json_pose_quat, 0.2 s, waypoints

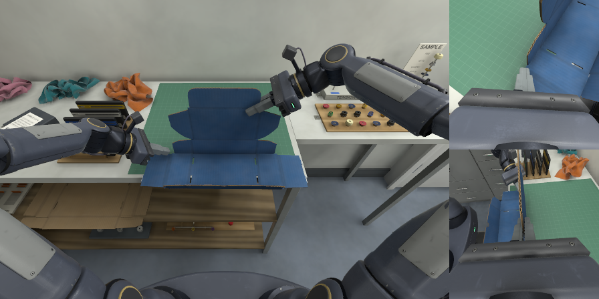R 509 -71 1013, 3 82 -57, 100 -2 2, 3. L 507 194 845, 38 -60 -70, -88 -48 -7, 0. Base. Head 0 49. Camera 50 0 1379, 66 0 -75, 0 -100 0
{"right": {"position": [0.509, -0.071, 1.013], "rotation": [0.318, -0.628, -0.625, -0.337], "gripper": 0.003}, "left": {"position": [0.507, 0.194, 0.845], "rotation": [0.169, 0.788, -0.482, 0.345], "gripper": 0.000}, "base": [0.000, 0.000, 0.000], "head": [-0.002, 0.854]}

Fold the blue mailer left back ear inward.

{"right": {"position": [0.508, -0.070, 1.008], "rotation": [0.324, -0.631, -0.622, -0.331], "gripper": 0.000}, "left": {"position": [0.542, 0.177, 0.842], "rotation": [0.173, 0.787, -0.476, 0.353]}}
